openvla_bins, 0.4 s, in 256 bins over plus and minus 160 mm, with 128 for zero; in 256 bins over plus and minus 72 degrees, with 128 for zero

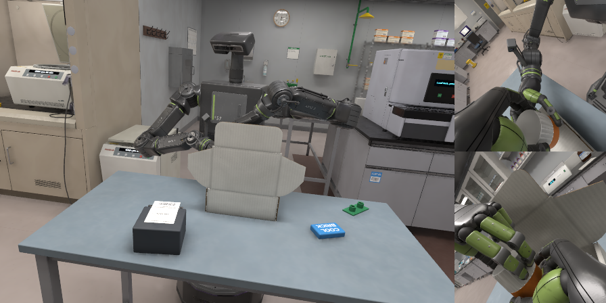R 52 23 983, 96 26 -11, -18 30 -94, 34, tips 21 11 125, 14 73 125, 6 45 60, -10 43 56, -22 42 51. L 52 -15 971, -8 94 32, 92 20 -35, 48, tips 22 -14 124, 23 -78 125, 5 -77 125, -10 -43 56, -22 -42 51. Base. Camera 1342, 7 -95 -31

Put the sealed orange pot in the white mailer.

128 128 128 128 128 128 50 127 124 130 127 130 129 128 128 128 128 128 128 128 128 128 129 128 128 127 128 128 87 128 128 128 128 128 128 128 128 128 128 128 128 128 128 128 128 128 128
